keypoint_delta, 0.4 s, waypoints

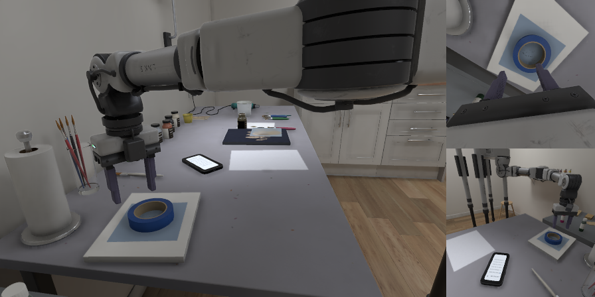R -186 241 453, -1 100 1, 75 1 66, 62. Camera 343, -1 33 94, 100 4 0

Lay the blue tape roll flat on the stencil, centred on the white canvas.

R517463498499500497506499503
